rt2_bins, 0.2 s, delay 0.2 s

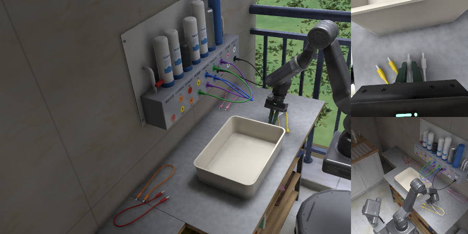R 470 -3 844, 4 45 -89, 99 -11 -1, 12. Base. Camera -15 1428 1992, 51 -64 -58, -83 -54 -13

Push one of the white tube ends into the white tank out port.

0 121 118 172 128 143 88 254 128 128 128
